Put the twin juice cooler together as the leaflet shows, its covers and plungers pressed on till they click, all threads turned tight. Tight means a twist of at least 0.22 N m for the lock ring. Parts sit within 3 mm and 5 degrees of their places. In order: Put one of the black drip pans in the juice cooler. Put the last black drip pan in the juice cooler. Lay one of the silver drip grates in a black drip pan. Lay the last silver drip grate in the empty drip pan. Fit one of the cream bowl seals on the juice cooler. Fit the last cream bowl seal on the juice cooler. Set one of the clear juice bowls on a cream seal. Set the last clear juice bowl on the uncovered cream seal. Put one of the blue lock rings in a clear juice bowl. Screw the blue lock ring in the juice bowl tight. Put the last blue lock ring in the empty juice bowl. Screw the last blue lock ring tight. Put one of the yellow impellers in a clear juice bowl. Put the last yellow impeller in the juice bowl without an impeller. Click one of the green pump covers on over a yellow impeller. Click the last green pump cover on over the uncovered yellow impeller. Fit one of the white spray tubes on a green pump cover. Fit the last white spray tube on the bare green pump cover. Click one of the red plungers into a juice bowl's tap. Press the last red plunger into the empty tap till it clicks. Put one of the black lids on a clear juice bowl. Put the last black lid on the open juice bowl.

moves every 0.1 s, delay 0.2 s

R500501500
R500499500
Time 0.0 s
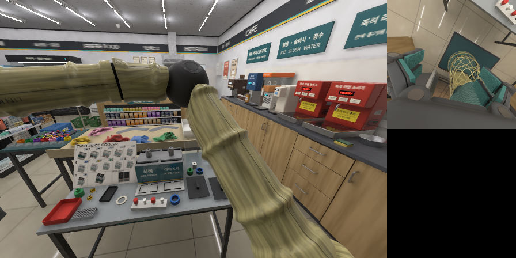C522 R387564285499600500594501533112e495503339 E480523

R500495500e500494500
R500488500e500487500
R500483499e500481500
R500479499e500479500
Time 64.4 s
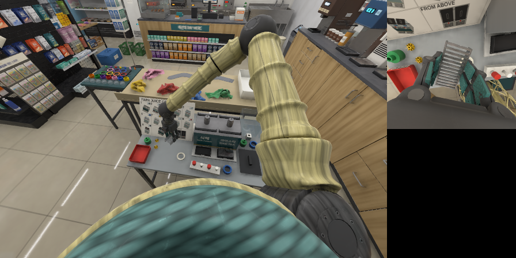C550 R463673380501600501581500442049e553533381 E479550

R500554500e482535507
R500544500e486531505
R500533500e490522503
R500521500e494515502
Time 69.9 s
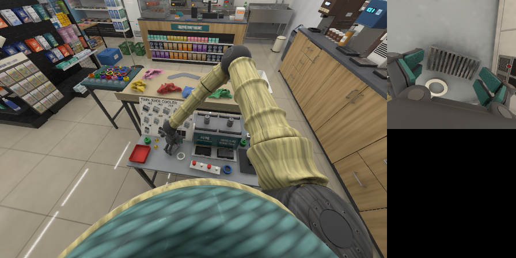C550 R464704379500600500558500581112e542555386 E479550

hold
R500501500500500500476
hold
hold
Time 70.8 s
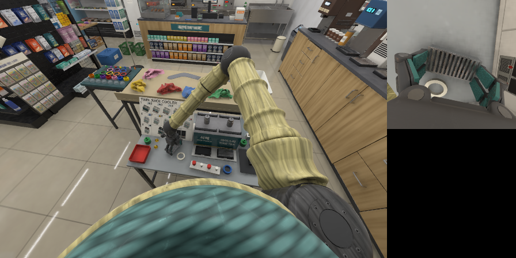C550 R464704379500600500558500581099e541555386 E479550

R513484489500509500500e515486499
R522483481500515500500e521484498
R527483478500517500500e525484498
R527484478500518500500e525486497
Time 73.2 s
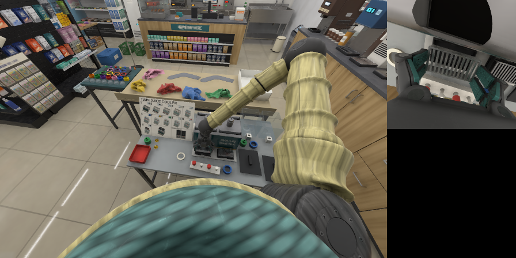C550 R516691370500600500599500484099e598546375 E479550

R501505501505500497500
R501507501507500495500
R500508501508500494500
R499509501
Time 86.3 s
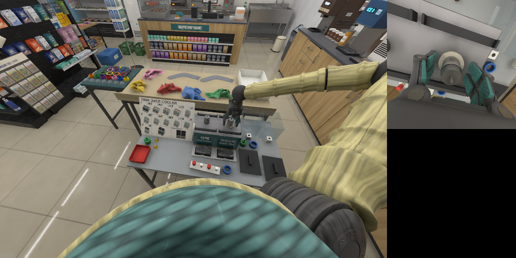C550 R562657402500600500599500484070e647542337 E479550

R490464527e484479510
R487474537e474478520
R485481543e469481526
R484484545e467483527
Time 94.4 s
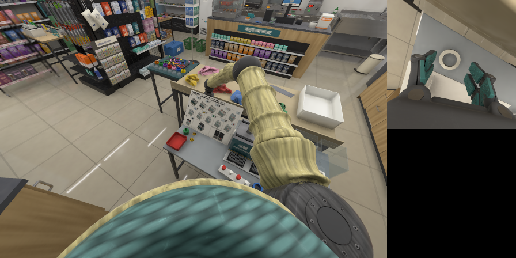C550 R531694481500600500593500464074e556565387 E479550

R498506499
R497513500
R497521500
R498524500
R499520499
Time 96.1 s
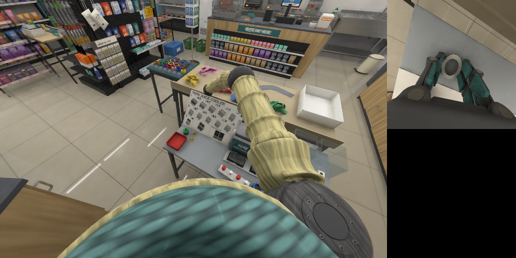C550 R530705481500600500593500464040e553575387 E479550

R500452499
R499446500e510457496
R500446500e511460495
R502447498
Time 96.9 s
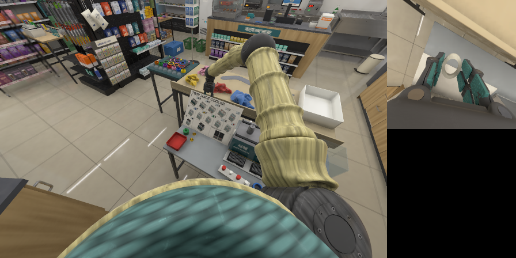C550 R530667480500600501593500464040e560543383 E479550

R533471470
R536475468
R536475468
R535474468
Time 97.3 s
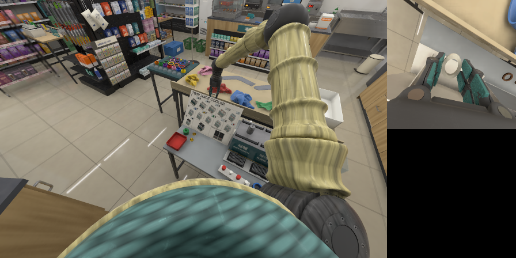C550 R542651470500600501593501464040e572524376 E479550

R535474468e534471474
R535476466
R535479464
R533482461
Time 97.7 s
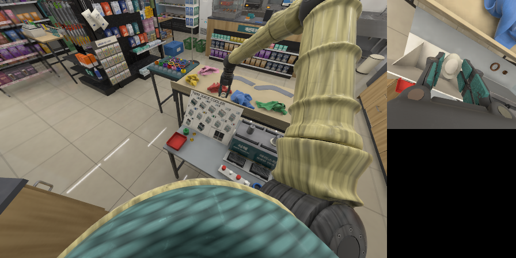C550 R557639456500600501593501464040e587509364 E479550

R530486458e529478468
R528491455e528480468
R526496453e523481469
R522501451e519482471
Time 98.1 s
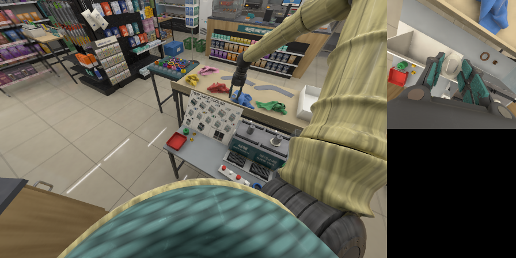C550 R572631439500600501593501464040e600497350 E479550

R519504449
R518506449
R518507448e512485474
R518507449
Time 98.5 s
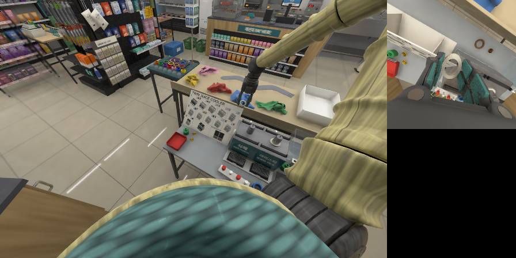C550 R582631418500600501593501464040e609489337 E479550

R517509450499500500500
R515516455e505493485
R512523463e503500497
R507528478e498506510
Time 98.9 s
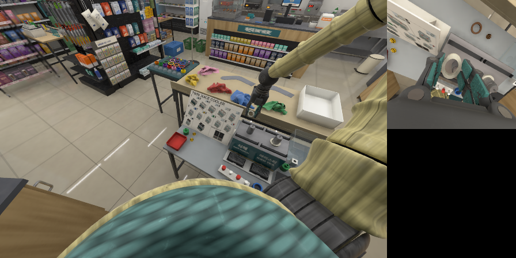C550 R589634396500600501593501464040e613482326 E479550

R503527492
R500518498
hold
hold
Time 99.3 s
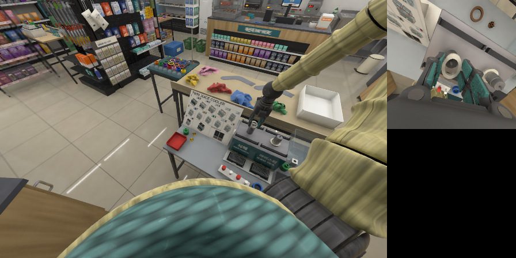C550 R593645386500600500593500464040e613484328 E479550

hold
hold
hold
R500501500
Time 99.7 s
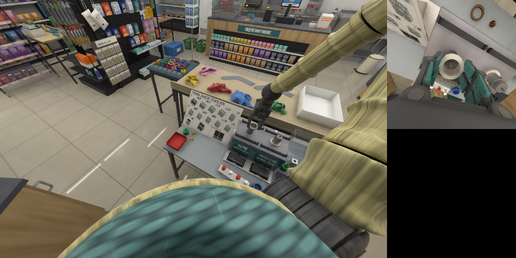C550 R593646386500600500593500464050e613485330 E479550

hold
hold
hold
R500506501
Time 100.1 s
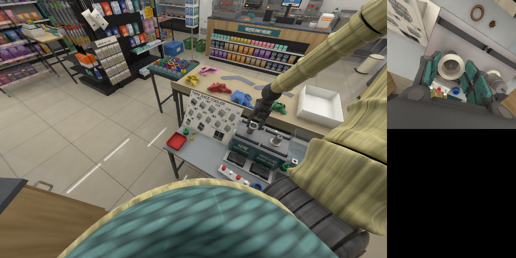C550 R593646386500600500593500464055e613485329 E479550

R500511501499500500500
R500513501
R499510502
R499505501
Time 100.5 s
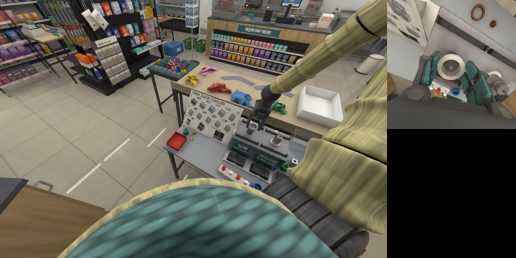C550 R593649386500600500593500464056e613486332 E479550

hold
R500500499
hold
hold
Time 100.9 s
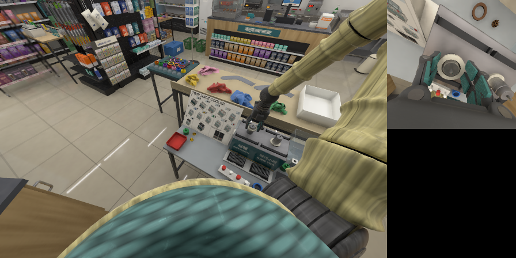C550 R593652387500600499593500464057e612488334 E479550

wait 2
R500497499
R500495499
R499498500
R499504500
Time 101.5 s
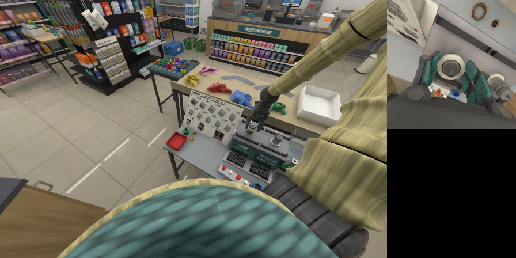C550 R593651386500600499593500464057e612488333 E479550

hold
hold
R500500500
hold
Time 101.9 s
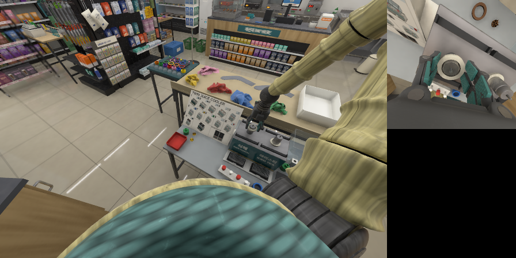C550 R593651386500600499593500464057e612488334 E479550

hold
R499501500
hold
hold
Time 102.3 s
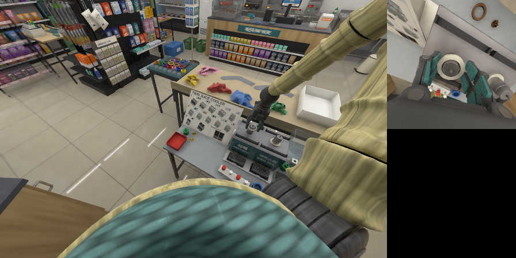C550 R593651387500600499593500464057e612488334 E479550

hold
R500507499
R500515499e501510510
R500522499e500514515
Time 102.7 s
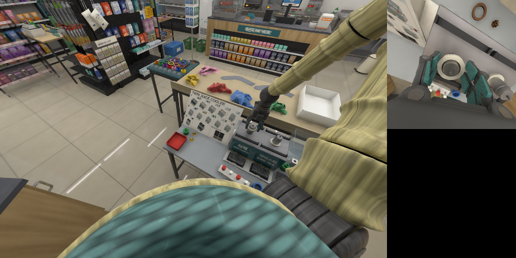C550 R593652387500600499593500464057e612488334 E479550

R500527499e496516519
R500525499e495515517
R500520499e495512514
R500516499e495509512
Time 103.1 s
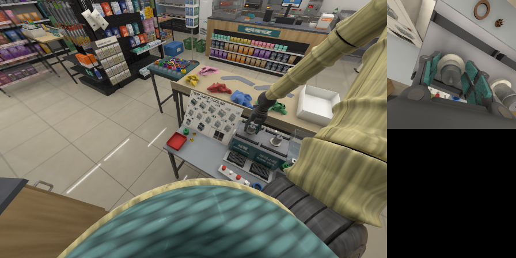C550 R593660387500600499593500464057e611492339 E479550

R500514499e496508511
Re498506507
hold
R500505499
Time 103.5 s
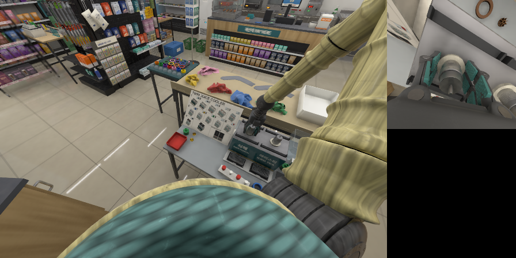C549 R594663387500600500594500465057e610496343 E479550

R500501499
R500500499
hold
hold
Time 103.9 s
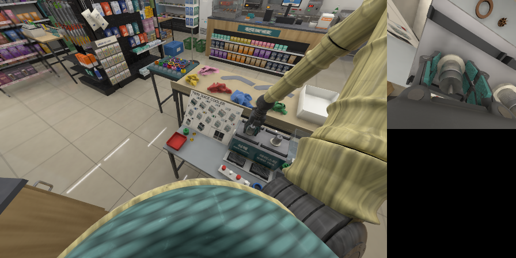C550 R593663387500600500593500465057e610495342 E479550

R500500499500500500513
hold
hold
hold
R499495500
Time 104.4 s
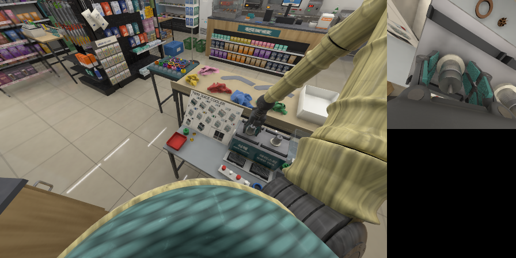C550 R594663387500600500594500465071e610495342 E479550

R499485500
R500471499
R500457499
R504450498e516474457
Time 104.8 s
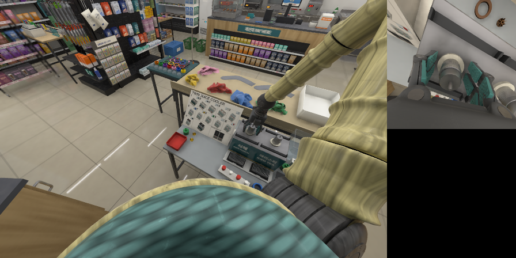C550 R593660386500600500593500464070e611493340 E479550

R509448498e517476454
R512456498e504476463
R510468498e492479477
R506481499e490486489
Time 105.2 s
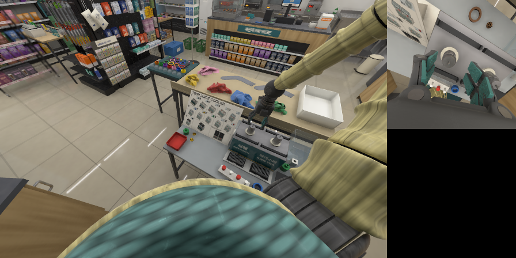C550 R596639386500600500593500464070e616482323 E479550

Re494493496
R501499500
hold
hold
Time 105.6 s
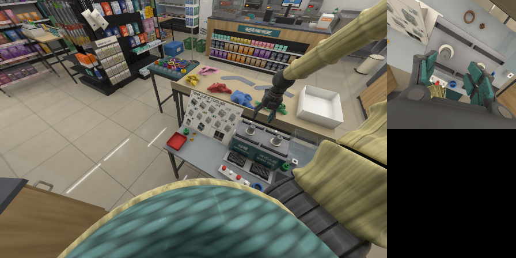C550 R599630386500600500594500465070e614476316 E479550

R498501500
R497500500 B500500499
R498500501 B500500498
B500500497
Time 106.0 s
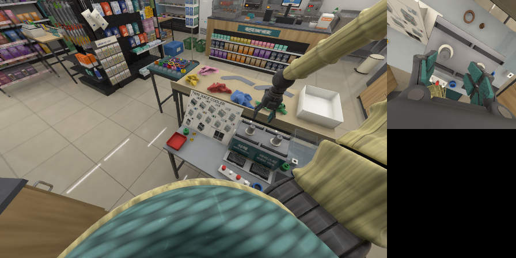C550 R599630386500600499593500464070e613476316 E479550

R498501501 B500500496
R495501502500499500500 B500500495
R494500502 B500500493
R494500503500499500500 B500500492
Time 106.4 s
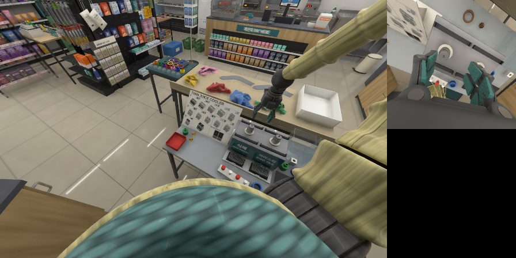C550 R598630386500600499593500464070e613476317 E479550

R493500503500499500500 B500500492
R491500504500498500500 B500500491
R489500506500498500500 B500500489
R489500506500498500500 B500500489
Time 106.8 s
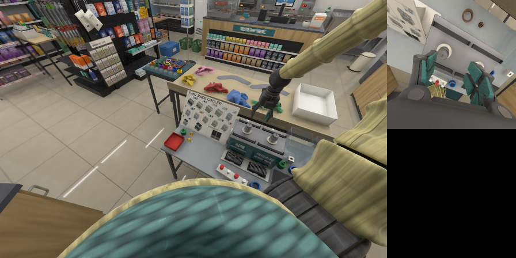C550 R595630387500600499594500466070e611476318 E479550

R488501506500498500500 B500500488
R486501506500498500500 B500500487
R485500506500498500500 B500500486
R484500507500497500500 B500500485
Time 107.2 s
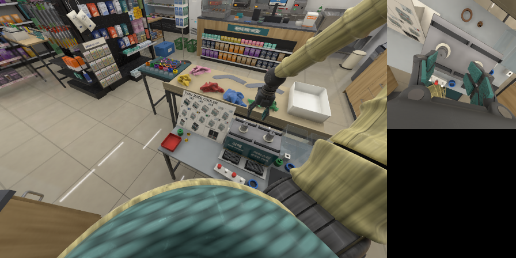C550 R591630390500600499595500469070e609476321 E479550

R482500508500497500500 B500500484
R481501508500497501500e496503508 B500500483
R480501508501497501500e496503508 B500500483
R480500509501497500500e492502509 B500500482
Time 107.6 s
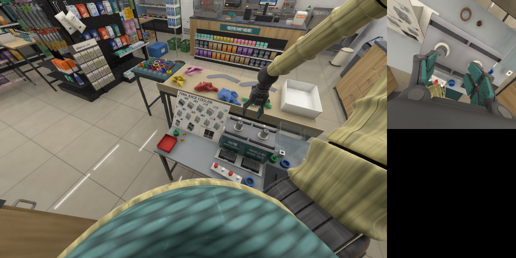C550 R584630394501600499596499473070e605476325 E479550

R478500509500496500500 B500500481
R477500509500496500500 B500500480
R476500509500496500500 B500500480
R475501508500496500500 B500500479
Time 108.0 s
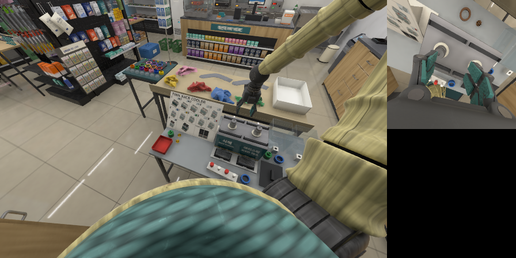C550 R575630397500600499598500478070e602477329 E479550

R474500509500496501500 B500500479
R473500509500496501500 B500500478
R473500508500496500500 B500500478
R472501507500496500500e486503511 B500500477
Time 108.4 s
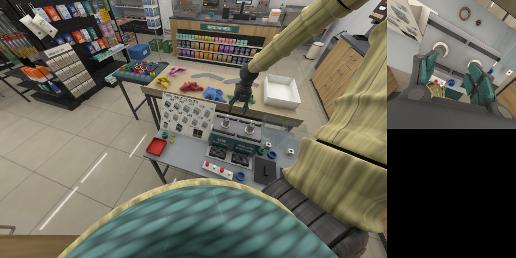C550 R564630401500600499599500484070e596478334 E479550

R470500508501495500500e488504510 B500500477
R470500508501495500500e486503510 B500500476
R470500507500495501500e484503511 B500500476
R469501506500495501500e483503511 B500500475
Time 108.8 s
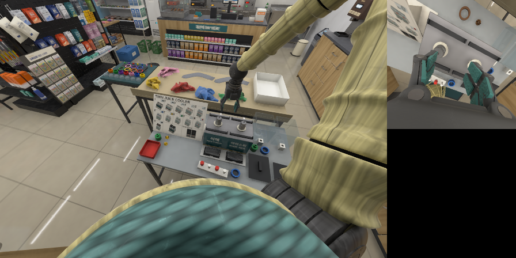C550 R552630405501600499600499490070e589479339 E479550

R468501506500495500500e482503510 B500500475
R467500506500495500500e482504510 B500500476
R466500505500495500500e482504510 B500500476
R466500504500495500500 B500500475
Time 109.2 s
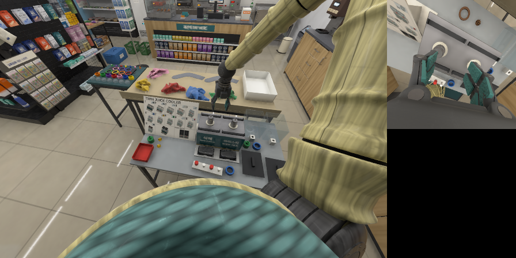C550 R538630408501600499600499498070e581480344 E479550

R467501504500495501500 B500500475
R468500503501495501500 B500500475
R467501502500495500500 B500500475
R466500502500495500500 B500500475
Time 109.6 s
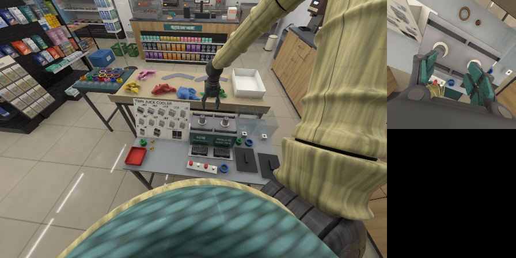C550 R524630410501600499600499506070e572482348 E479550

R466500502500495501500e483505508 B500500475
R466500500500495501500e484505507 B500500475
R467501500500495500500e481505506 B500500476
R467501499500495500500e480505506 B500500476
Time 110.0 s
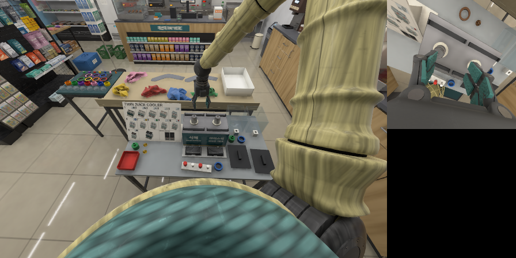C550 R509630411501600499599500513070e563483352 E479550

R466500499500495500500e481504505 B500500476
R467500498500495501500 B500500476
R468501497500495501500 B500500477
R468501497501495500500 B500500477
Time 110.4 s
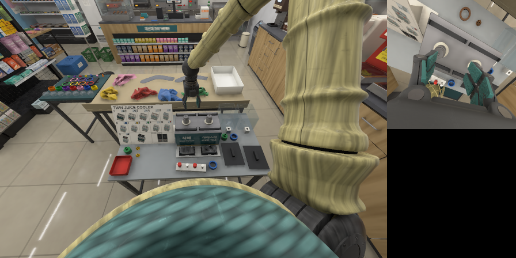C550 R494629411501600499598499521070e554485354 E479550

R469501497501496500500 B500500478
R469500496500496500500 B500500479
R470500495500495500500e485506504 B500500479
R471501495500495501500e486506504 B500500479
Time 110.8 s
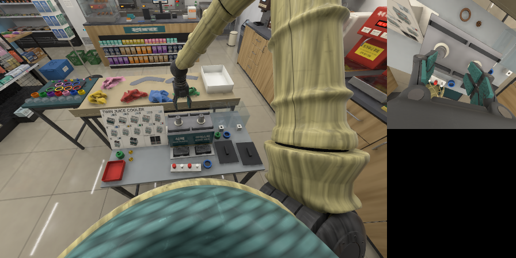C550 R480630410501600500596499528070e544487355 E479550

R473501495500496501500e485505503 B500500480
R473501494500496500500 B500500481
R473500494500496500500 B500500482
R474500494500496500500 B500500482
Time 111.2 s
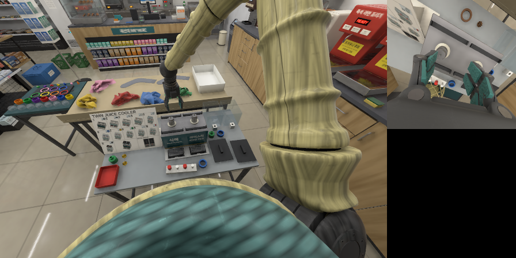C550 R467630408500600499594500535070e537489357 E479550

R476501494500496500500 B500500483
R477501494500497501500 B500500484
R477500494500497501500 B500500485
R479500494500497500500 B500500485
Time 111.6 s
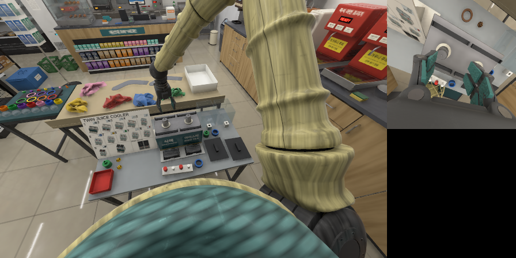C550 R456630405501600499592499540070e529490357 E479550

R480501494500497500500e489504501 B500500486
R481501494500497500500e491505501 B500500487
R483501494500497500500 B500500489
R483501494500497500500 B500500489
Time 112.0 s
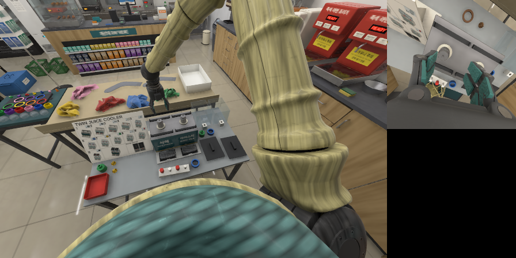C550 R447630403501600499590500544070e523492357 E479550

R484500494500497500500 B500500490
R486500495 B500500491
R488500496500498501500 B500500492
R489501495 B500500493
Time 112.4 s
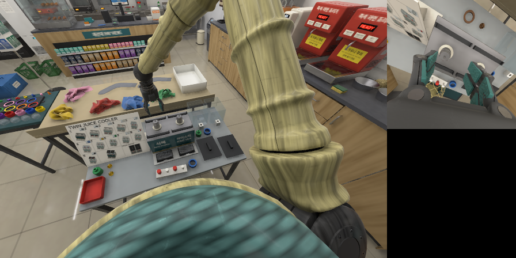C550 R439630400501600499587500548070e518493356 E479550

R490501495500498500500 B500500495
R490500496 B500500496
R492501497500499500500 B500500496
R495501498500499500500
